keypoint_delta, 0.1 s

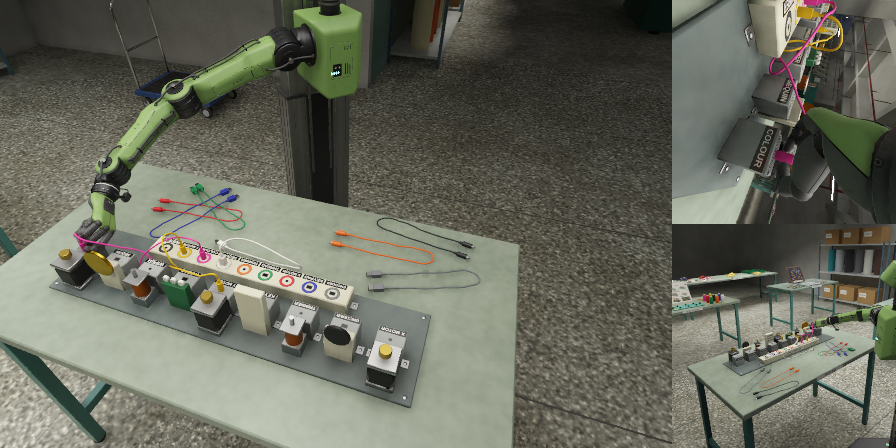R -641 711 731, -61 44 -66, 73 -1 -68, 10, tips 16 29 106, 18 64 108, 6 45 64, -10 42 57. Base. Camera 796, -1 66 75, 100 1 0

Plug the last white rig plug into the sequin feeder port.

R499492520519502478533501480t501499500i499502499m500500506r500499505 B500500500
